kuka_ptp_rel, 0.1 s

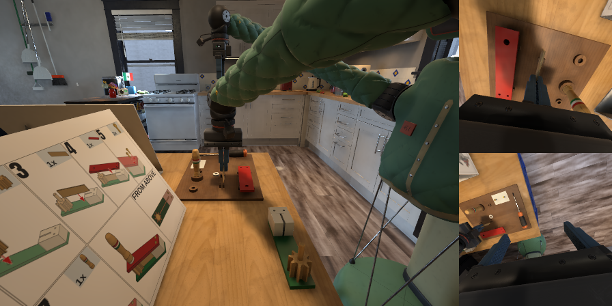R joints 125 43 -106 90 -65 98 -134, 802 -257 334, 0 0 -100, 0 -100 0, 110. L joints 117 30 -119 103 110 -71 157, 768 68 64, 0 0 -100, 100 5 0, 2. Torso joints 477. Camera 714 663 327, 6 -94 -34, -100 -6 -1

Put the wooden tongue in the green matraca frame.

L: PTP_REL {A1 1.47, A2 2.02, A3 -0.73, A4 1.93, A5 0.20, A6 -0.21, A7 -0.18}
L: GRIP(0.0)
